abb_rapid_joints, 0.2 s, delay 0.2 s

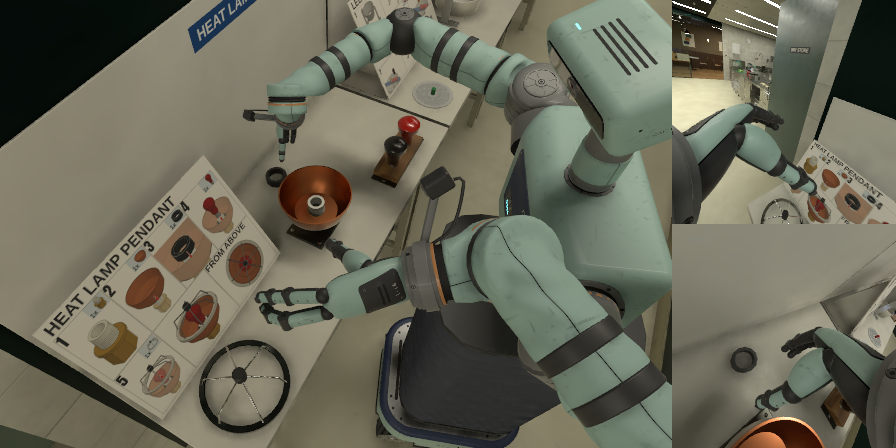R joints 84 54 -79 86 -144 116 -79, 553 -247 140, 9 26 -96, 3 -97 -26, 69, tips 13 -2 105, 18 80 106, 4 80 105. L joints 37 129 13 135 -118 77 -61, 389 262 514, 75 -40 -53, -54 -83 -13, 81, tips 13 10 103, 18 -89 104, 3 -89 105. Torso joints 296. Base. Camera 320 475 935, 8 -55 -83, -99 -16 0
T_ROB_R: MoveAbsJ [83.8,54.3,-78.7,86.2,-144.3,116.2,-78.9], vmax, fine, tool0;
T_ROB_R: g_MoveTo 69.4;
T_ROB_R: Set_thumb [12.9,-1.6,104.6];
T_ROB_R: Set_index [18.1,80.4,105.7];
T_ROB_R: Set_middle [3.5,80.4,105.1];
T_ROB_L: MoveAbsJ [36.9,129.2,13.5,135.5,-118.4,77.3,-60.9], vmax, fine, tool0;
T_ROB_L: g_MoveTo 80.6;
T_ROB_L: Set_thumb [12.7,10.3,103.3];
T_ROB_L: Set_index [17.8,-89.0,104.3];
T_ROB_L: Set_middle [3.4,-89.5,105.3];
Set_torso [295.6];
Set_base [0.0,0.0,0.0];

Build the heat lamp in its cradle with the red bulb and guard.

T_ROB_R: MoveAbsJ [86.3,38.5,-95.2,64.2,-144.1,108.3,-84.7], vmax, fine, tool0;
T_ROB_R: g_MoveTo 69.7;
T_ROB_R: Set_thumb [13.0,-1.7,104.6];
T_ROB_R: Set_index [18.1,80.7,105.7];
T_ROB_R: Set_middle [3.6,80.6,105.1];
T_ROB_L: MoveAbsJ [37.3,129.1,13.4,135.6,-118.3,77.5,-61.1], vmax, fine, tool0;
